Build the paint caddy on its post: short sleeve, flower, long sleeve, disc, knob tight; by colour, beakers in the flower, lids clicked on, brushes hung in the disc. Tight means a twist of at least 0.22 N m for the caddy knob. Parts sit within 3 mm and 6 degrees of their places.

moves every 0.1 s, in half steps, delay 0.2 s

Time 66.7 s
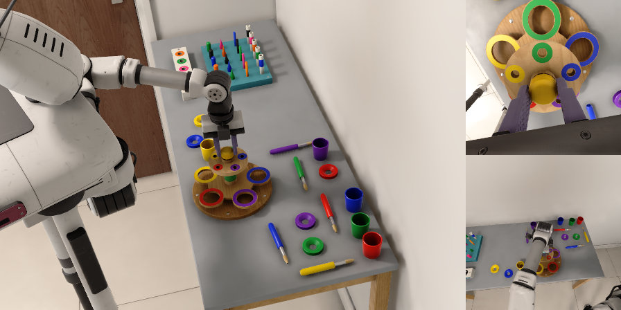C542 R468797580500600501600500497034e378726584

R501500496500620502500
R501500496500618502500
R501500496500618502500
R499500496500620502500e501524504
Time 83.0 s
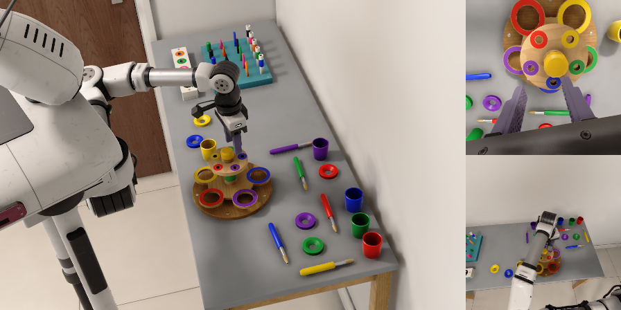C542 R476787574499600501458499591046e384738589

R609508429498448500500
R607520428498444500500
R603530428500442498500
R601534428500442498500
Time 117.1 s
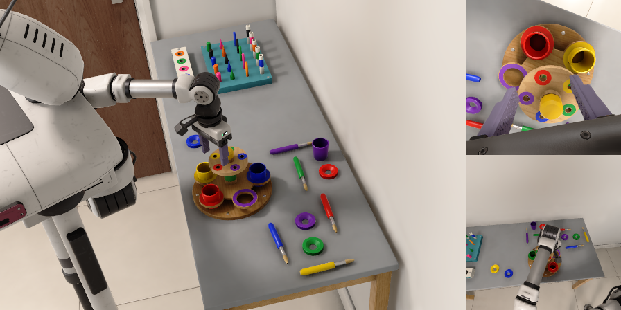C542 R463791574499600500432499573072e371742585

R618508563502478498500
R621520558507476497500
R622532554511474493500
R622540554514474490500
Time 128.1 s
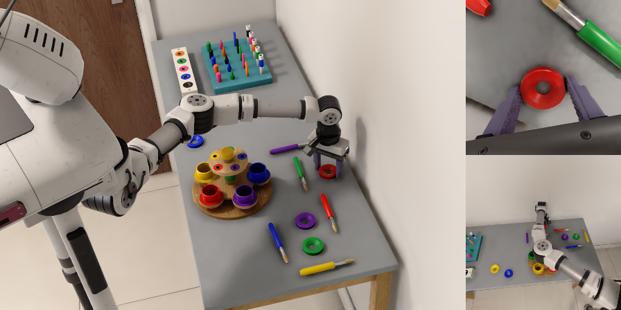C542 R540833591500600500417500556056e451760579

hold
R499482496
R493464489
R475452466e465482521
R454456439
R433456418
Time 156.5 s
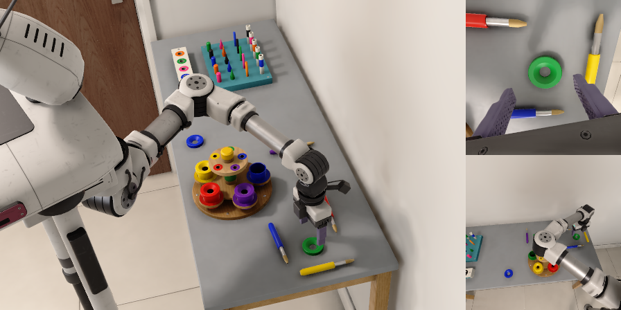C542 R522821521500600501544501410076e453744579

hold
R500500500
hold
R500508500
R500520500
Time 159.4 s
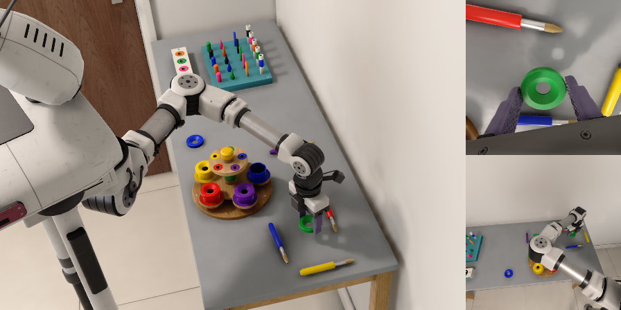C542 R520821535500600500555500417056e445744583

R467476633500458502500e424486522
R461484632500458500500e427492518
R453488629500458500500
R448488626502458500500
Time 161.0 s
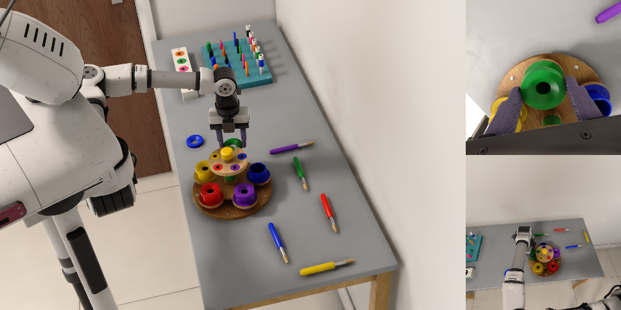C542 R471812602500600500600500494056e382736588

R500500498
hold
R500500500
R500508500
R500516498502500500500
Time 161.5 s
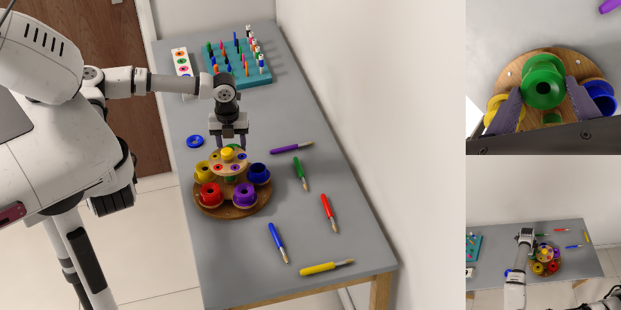C542 R470814600500600500600500494056e382737588

R500520498
R500518498502500498510
R500512500
R500504500500500500500
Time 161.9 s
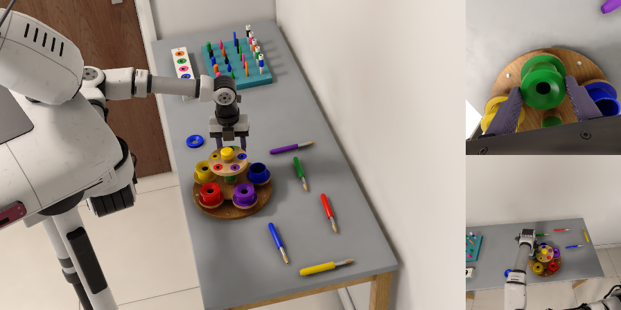C542 R470816600500600500600500494056e382738588

hold
hold
hold
R500492500
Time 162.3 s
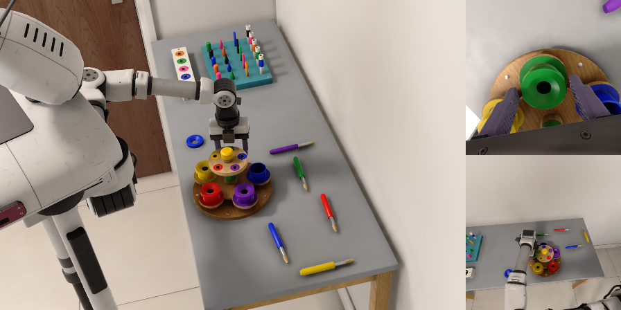C542 R470818600500600501600500494066e382739588

R500486500
R500482500
R500484500
R500490500
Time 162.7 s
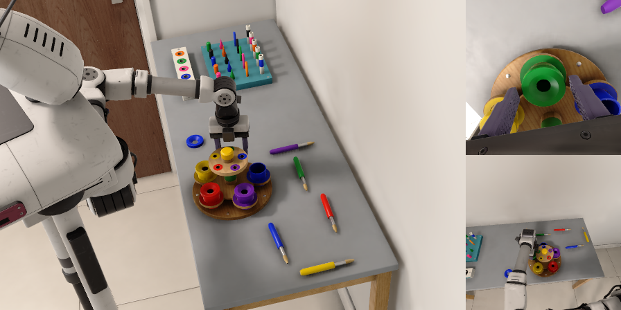C542 R470816600500600501600500494066e382738588

hold
hold
R500500502500500500469
hold
R500500500
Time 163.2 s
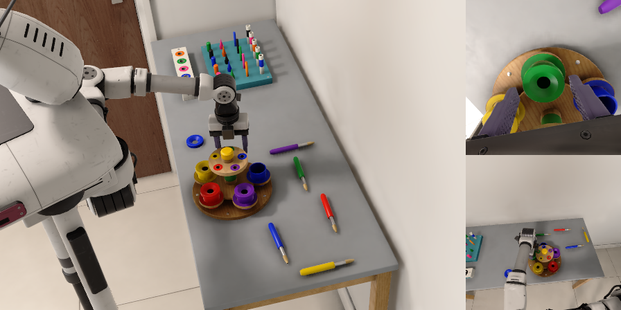C542 R470814600500600501600500494066e382737588

hold
hold
hold
R500504500
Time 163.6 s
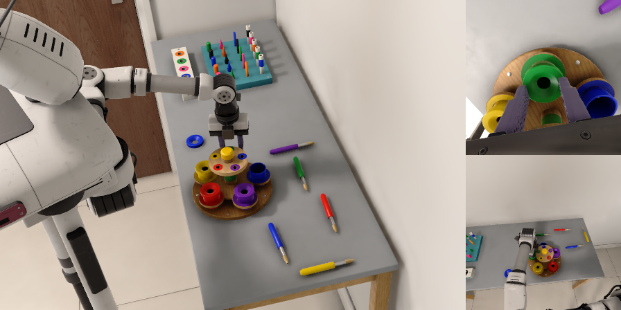C542 R470814600500600501600500494035e382737588

R500512500
R500520500
R500522500
R500526500
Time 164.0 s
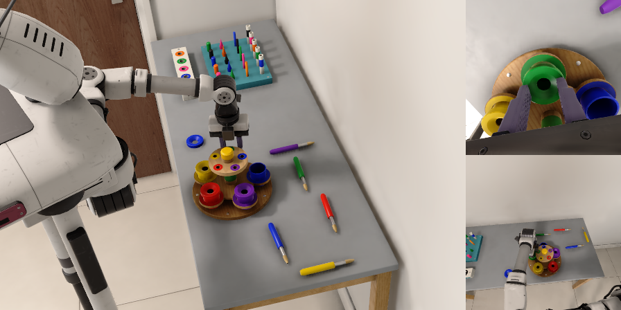C542 R470815600500600501600500494035e382737588

R500532500
R500534500e500524502
hold
hold
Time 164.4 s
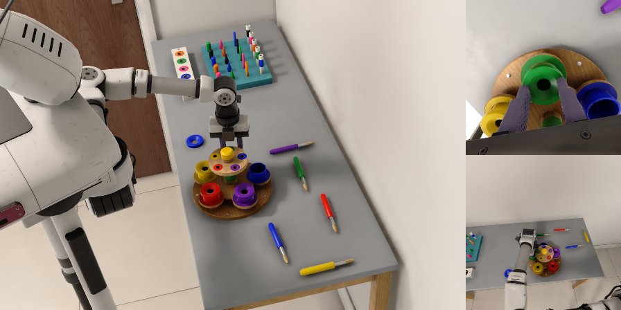C542 R470816600500600501600500494035e383738588

hold
R500514500
R498492502500502498500
R488470516500510498500
R473450535500524498540
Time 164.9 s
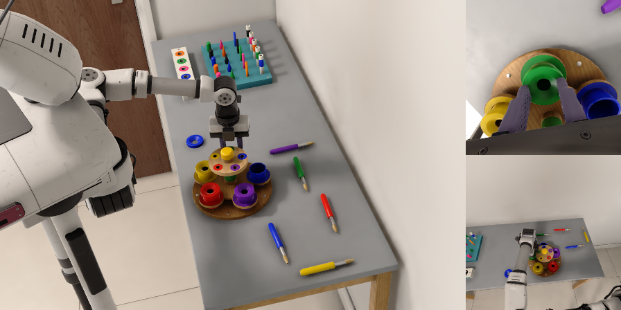C542 R470816600499600501600501494035e383739588

R451450560500542500540
R432462577500558500540
R421482584500566500532
R420500581500570500500
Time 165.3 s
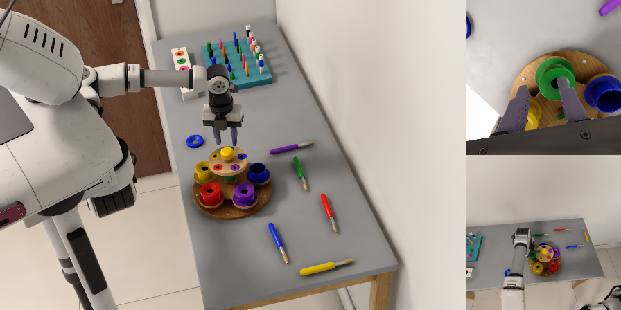C542 R465808606500600501597500478045e377735586

R424524580500570500500
R428542581502570500500
R435558576502566500500
R442564564502556502500
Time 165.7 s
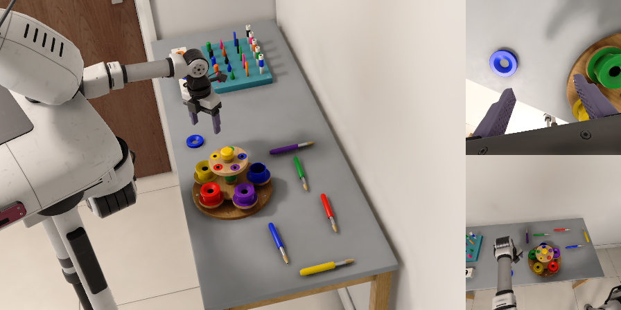C542 R449807623500600500576500435077e368737583

R464562539500536502500
R486550516500516500500
R497530504
R500510500
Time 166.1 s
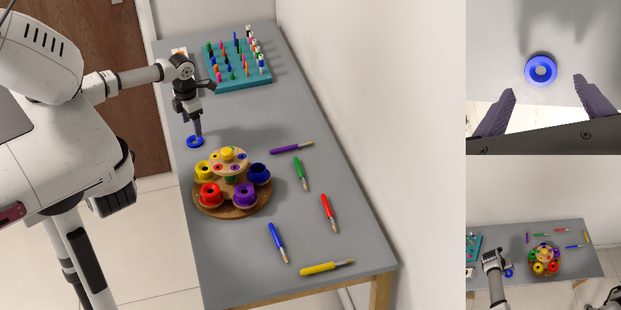C542 R438819636500600500547500412077e366745583

R500500500502500500500
hold
hold
R502514500
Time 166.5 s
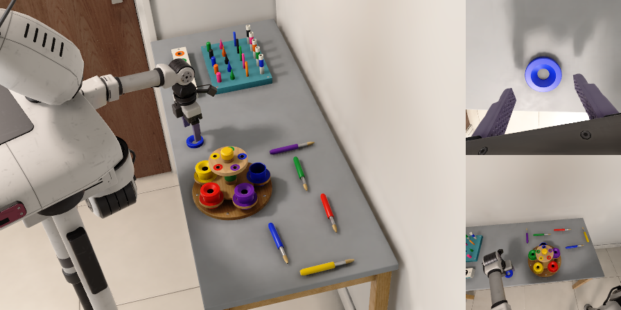C542 R438823637500600500545500411077e366747583

R504526501
R506538501
R504538501e508530503
R502534500e504526501
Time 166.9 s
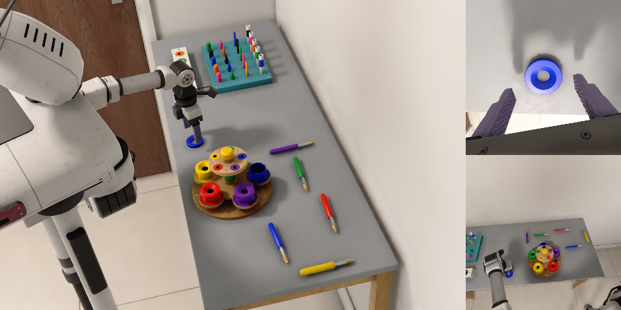C542 R438826637500600500545500411077e367748583

R500526500
R500514498
hold
hold
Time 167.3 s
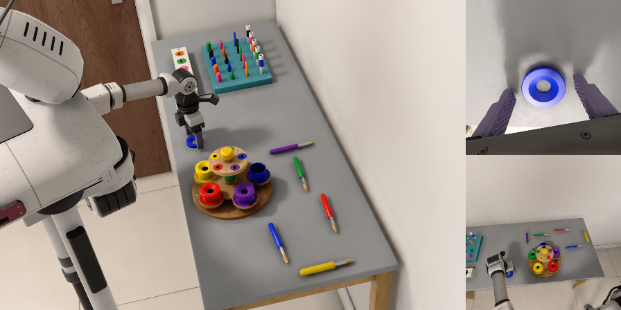C542 R438832637500600500545500411077e368753583

R500500502500500500470
hold
R500500500
hold
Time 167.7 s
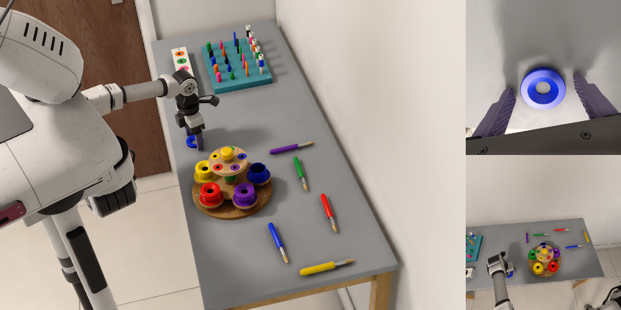C542 R438833637500600500545500411077e368753583

hold
hold
hold
hold
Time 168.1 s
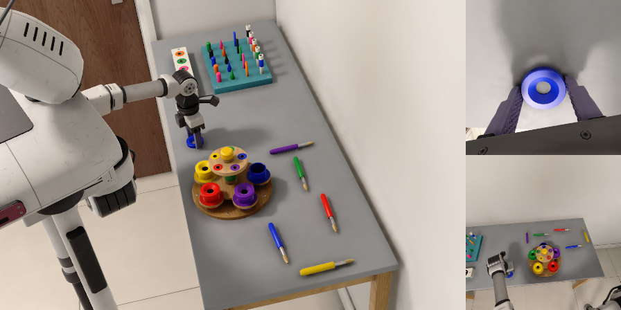C542 R438833637500600500545500411056e368753583

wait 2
R502480498
R509460495
R529444478
R552440461
R572438450500502500500
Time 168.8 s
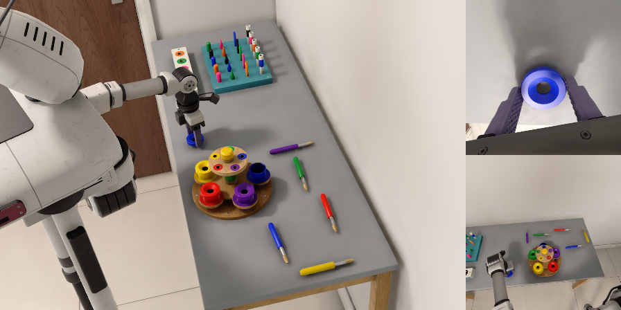C542 R439829636500600500545500411056e368751583

R579440445498504500500
R585446443498508500500
R589454446500510500500
R594466447500512500500
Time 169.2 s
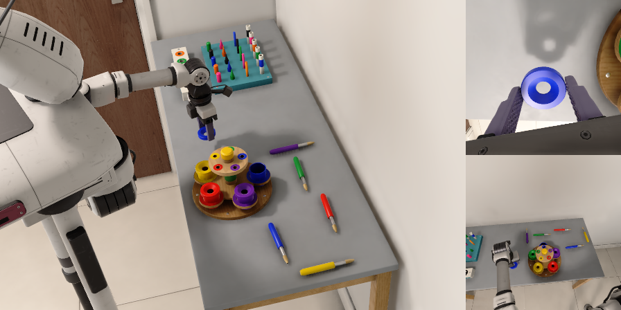C542 R452817627500600500544500410056e372744585

R597478445500514500500
R596488437500516500500
R591494428500516500500
R580500419500514500500
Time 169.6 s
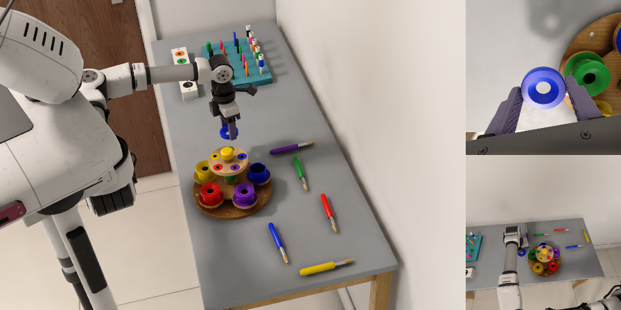C542 R471809616500600500536500407056e384740589

R569504413498514500500
R557508409498512498500
R545508411500512498500
R516508432500508500500e512510502
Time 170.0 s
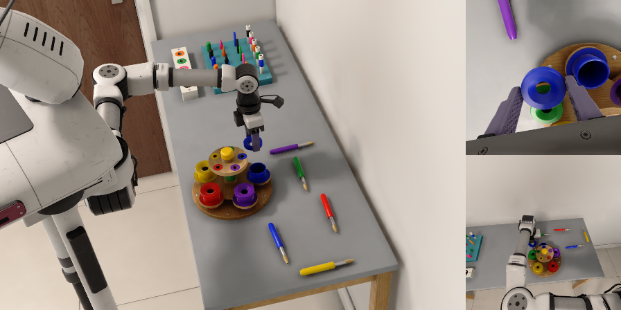C542 R486809602500600501527501404056e398739591

R488510454e488512500
R473516476e476508499
R471520488
R482516495
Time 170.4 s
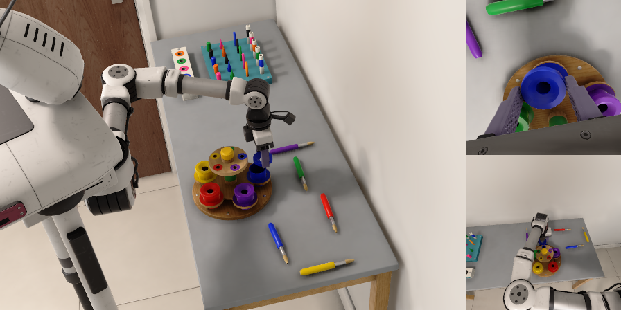C542 R492811585500600501520501402056e402741592

hold
R500502500500502500500
R500500500
hold
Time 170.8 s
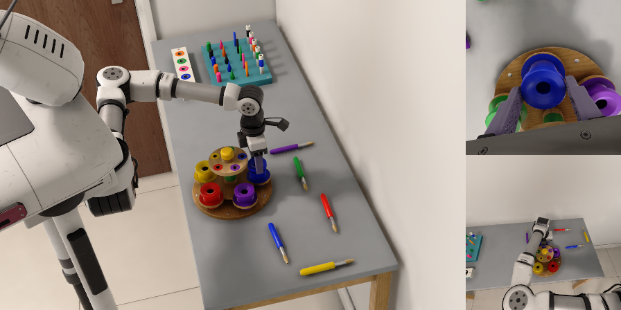C542 R488814583500600500520500402056e398741591

hold
R500508500
R500516500502500500500
R500520500
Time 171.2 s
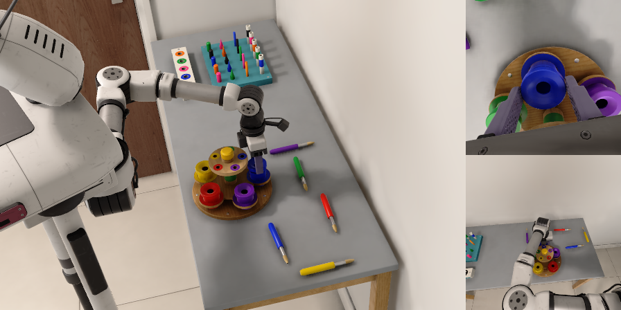C542 R488814583500600500520500402056e398741591

R500516500500500498510
R500510500
hold
R500506500500500502500
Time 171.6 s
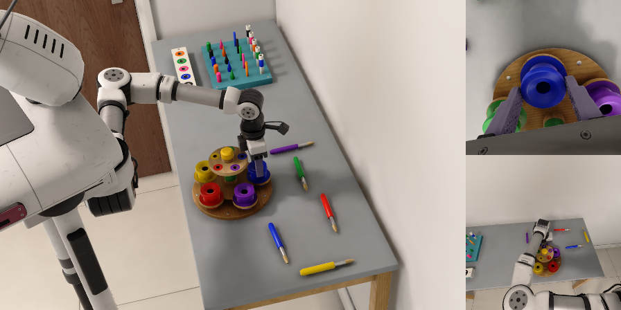C542 R488817584501600501520501402056e398743591

hold
hold
hold
hold
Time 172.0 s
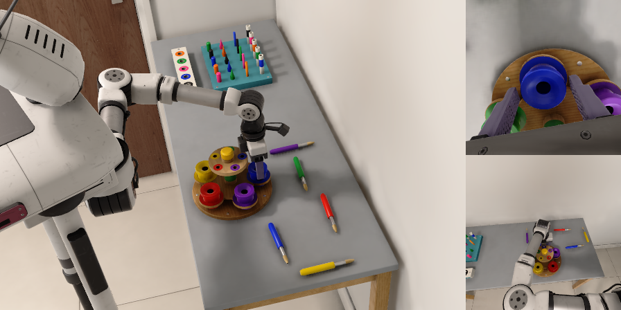C542 R488818583500600501520501402066e399743591

hold
R500492500
R500486500
R500482500
R500484500
hold
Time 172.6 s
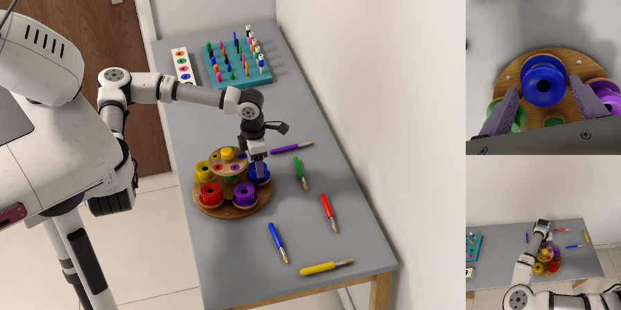C542 R488816584500600501520501402066e398742591

hold
R500500500
R500500500500500500469
hold
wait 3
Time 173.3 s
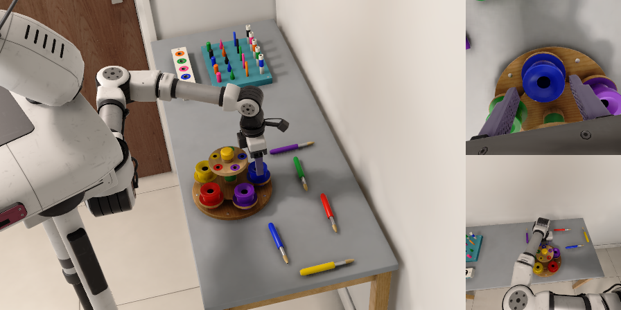C542 R488814584500600501520501402066e398741591

hold
hold
hold
R500504500
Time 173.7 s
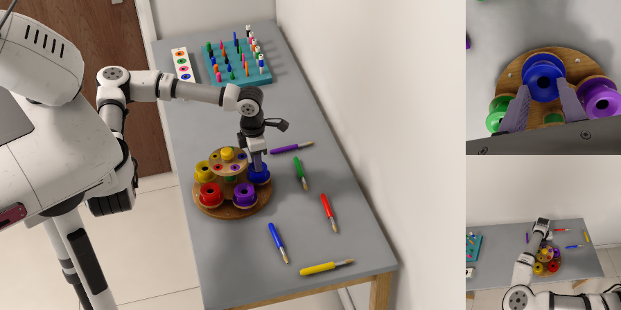C542 R488814584500600501520501402035e398741591

R500512500
R500520500
R502520500
R502524500
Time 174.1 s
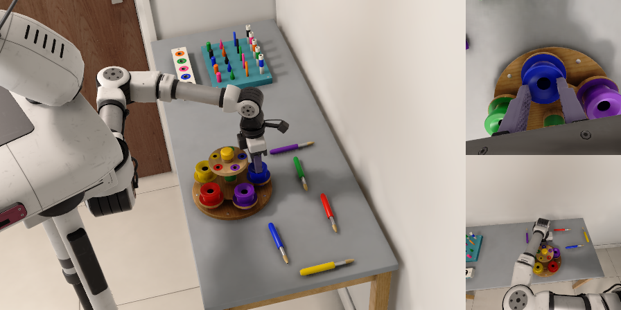C542 R488816584500600501520501402035e398742591

R502530500
R502534500
hold
hold
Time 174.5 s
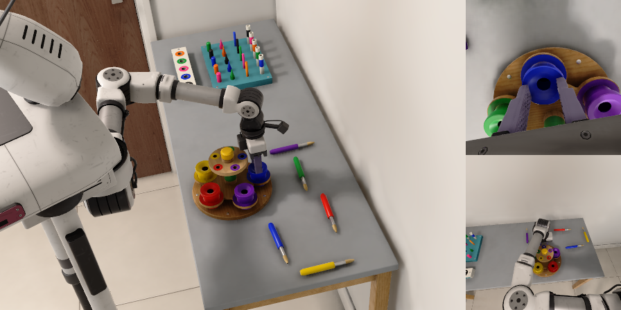C542 R488816584500600501520501402035e399742591

R500514500
R504494499500496500500
R517472494499486504500
R534452489499472508500
R553450483494454515500
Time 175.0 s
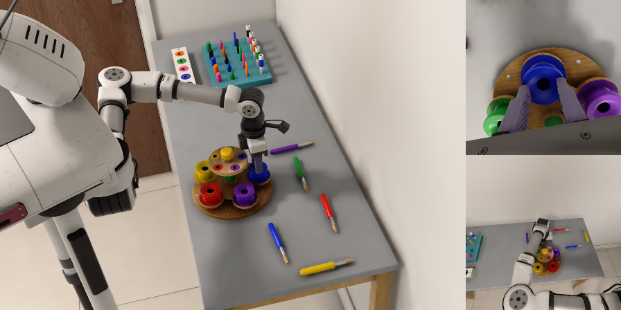C542 R489815583499600500522500402035e399742591

R565462481491442519505
R572472478487436520500
R568480475487434518500
R568488475486434516500
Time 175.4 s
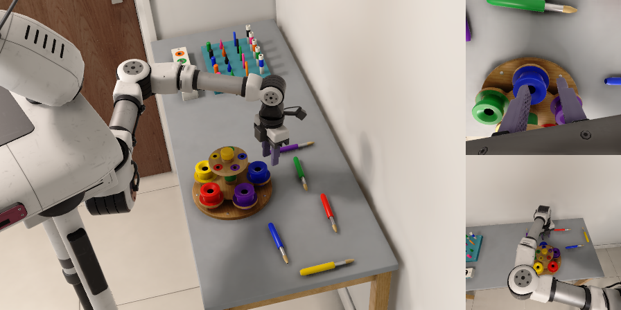C542 R500806580490599494553500415035e413737591

R568500475482436514500
R570510474480436511500
R571518472480436509500
R567526469479436507500
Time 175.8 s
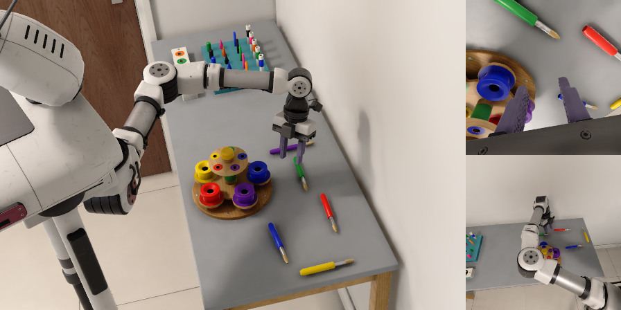C542 R514804574485596476585500448040e430739588

R563538467477436505500
R562552462478436501500
R556560464480440499500
R536558475488460498500
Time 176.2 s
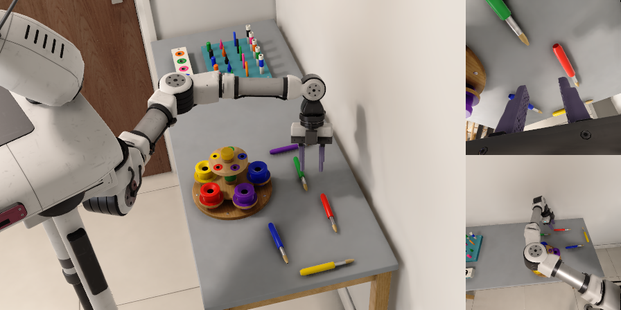C542 R528810568496590457600500491040e439746586

R516546490494482499500
R502526498
R500510500
hold
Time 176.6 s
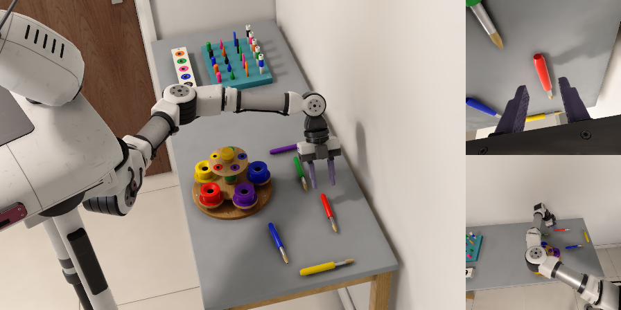C542 R534821564507586450599500515040e440755585

hold
R501514492
R500528484
R501538476
R503540476502500498500e501524496
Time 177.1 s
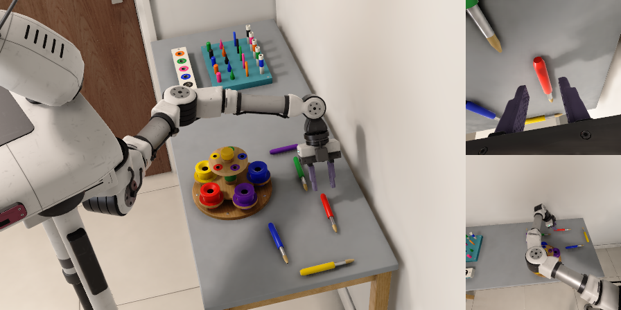C542 R534823563507587450599500515040e440756585

R503536478e505526495
R502526486
R501514494
hold
